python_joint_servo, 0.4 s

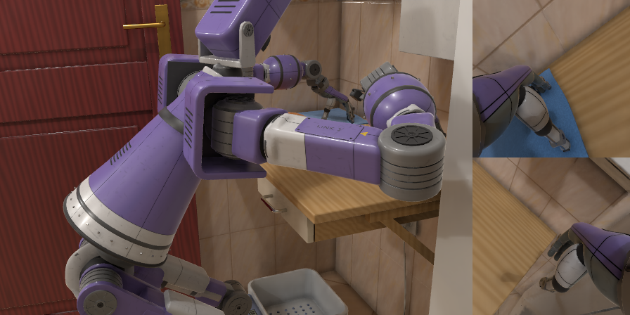R joints 120 56 -72 129 57 -77 59, 527 -131 895, 14 4 -99, 96 24 14, 43, tips 15 18 124, 21 76 125, 4 76 125, -12 76 122. L joints 119 58 -84 48 96 -51 -14, 666 511 796, 1 0 -100, -100 0 -1, 96, tips 15 11 123, 21 -102 125, 4 -105 125, -12 -106 122. Torso joints 257. Base. Camera -138 -1025 1268, 25 91 -33, 96 -28 -5
right.servo_j([2.095, 0.985, -1.260, 2.249, 0.990, -1.349, 1.024])
right.gripper.move(0.043)
right.move_thumb(0.015, 0.018, 0.124)
right.move_index(0.021, 0.076, 0.125)
right.move_middle(0.004, 0.076, 0.125)
right.move_ring(-0.012, 0.076, 0.122)
left.servo_j([2.081, 1.019, -1.458, 0.831, 1.669, -0.885, -0.244])
left.gripper.move(0.096)
left.move_thumb(0.015, 0.011, 0.123)
left.move_index(0.021, -0.102, 0.125)
left.move_middle(0.004, -0.105, 0.125)
left.move_ring(-0.012, -0.106, 0.122)
torso.move(0.257)
base.move(0.000, 0.000, 0.000)

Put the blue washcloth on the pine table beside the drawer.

right.servo_j([2.096, 0.984, -1.261, 2.248, 0.990, -1.349, 1.024])
left.servo_j([2.081, 1.034, -1.472, 0.920, 1.621, -0.880, -0.150])
left.gripper.move(0.095)
left.move_thumb(0.016, 0.011, 0.122)
left.move_index(0.021, -0.105, 0.124)
